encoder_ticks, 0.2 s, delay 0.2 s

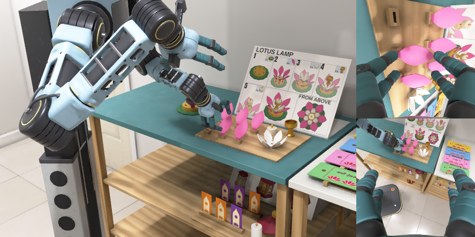R joints -13 56 46 127 -59 94 -133, 343 -274 459, 25 78 -57, 96 -27 5, 112, tips 19 -66 131, 19 66 131, -19 66 131, -19 -66 131. L joints 4 32 -49 112 -17 -100 -78, 384 246 88, 39 53 -75, 45 60 66, 54, tips 19 35 130, 19 -35 131, -19 -35 131, -19 35 131. Torso joints 837. Base. Camera 436 -1296 739, -12 91 -38, 99 11 -6
1899,2682,2575,3498,1373,3116,535,112,19,-66,131,19,66,131,-19,66,131,-19,-66,131,2089,2414,1489,3328,1857,906,1166,54,19,35,130,19,-35,131,-19,-35,131,-19,35,131,837,0,0,2048

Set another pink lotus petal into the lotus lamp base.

1899,2682,2575,3498,1373,3117,535,112,19,-66,131,19,66,131,-19,66,131,-19,-66,131,2094,2426,1501,3255,1873,992,1178,53,19,35,130,19,-35,131,-19,-35,131,-19,35,131,837,0,0,2048
